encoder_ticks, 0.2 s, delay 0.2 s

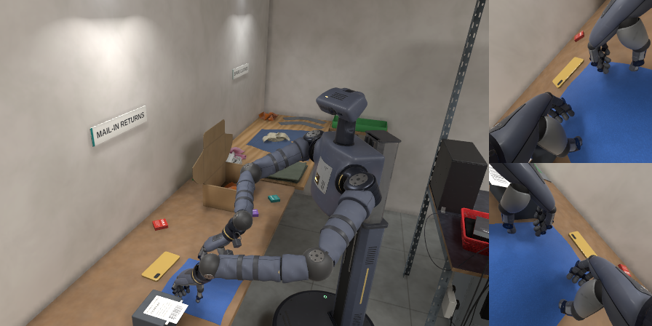R joints 71 -6 -92 70 34 -83 91, 572 123 833, 2 -1 -100, 99 -17 2, 40, tips 15 19 125, 21 74 125, 4 74 126, -13 75 122, -28 77 109. L joints 63 43 -68 64 94 -53 -40, 657 264 832, 1 -1 -100, -65 76 -1, 40, tips 15 -19 125, 21 -74 125, 4 -75 125, -12 -75 122, -28 -77 109. Torso joints 674. Base. Camera 666 1194 1742, -17 -90 -41, -98 17 3
2855,1976,1000,2841,2432,1101,3088,40,15,19,125,21,74,125,4,74,126,-13,75,122,-28,77,109,2763,2532,1276,2775,3122,1447,1591,40,15,-19,125,21,-74,125,4,-75,125,-12,-75,122,-28,-77,109,674,0,0,2048

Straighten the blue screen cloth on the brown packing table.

2843,1972,988,2824,2424,1119,3094,40,15,19,125,21,74,126,4,75,126,-13,75,122,-28,76,109,2750,2522,1276,2758,3124,1460,1576,40,15,-19,125,21,-75,126,4,-75,125,-12,-75,122,-28,-78,109,674,0,0,2048
